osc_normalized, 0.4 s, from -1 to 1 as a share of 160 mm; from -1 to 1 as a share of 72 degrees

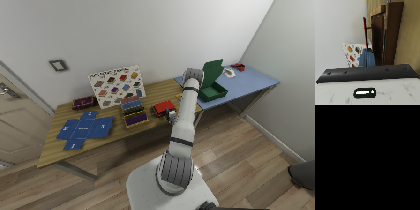R 500 -229 69, 99 -9 -12, -12 0 -99, 1. Base. Camera -5 114 758, 61 -31 -72, -45 -89 0

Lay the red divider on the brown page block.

[0.000, 0.000, -0.011, 0.003, 0.012, 0.000, 0.42, 0.000, 0.000, 0.000]
